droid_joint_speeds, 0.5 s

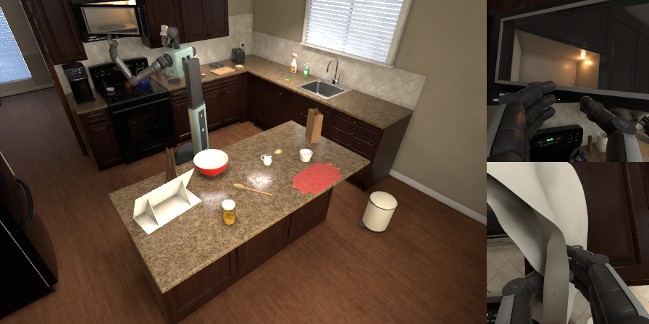R joints 4 15 16 133 13 -27 95, 572 -455 1466, 83 -37 43, -40 -91 -1, 2, tips 0 -21 143, 23 -4 145, 0 -2 146, -23 -2 145. L joints 50 37 15 100 -59 8 160, 636 287 1640, 62 -70 37, -75 -66 1, 36, tips 0 28 145, 23 -27 146, 0 -26 147, -23 -27 146. Torso joints 926. Base. Camera -1996 2424 2303, 38 -72 -59, -89 -46 0

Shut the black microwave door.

[-0.43, 0.39, 0.01, -0.12, -0.74, 0.42, 0.93, 1.00, 0.000, 0.000, 0.000, 0.000, 0.000, 0.000, 0.000, 0.000, 0.000, 0.000, 0.000, 0.000, 0.19, -0.05, -0.14, -0.16, 0.01, 0.03, -0.04, 0.71, 0.000, 0.000, 0.000, 0.000, 0.000, 0.000, 0.000, 0.000, 0.000, 0.000, 0.000, 0.000, -0.001, 0.000, 0.000, 0.000]
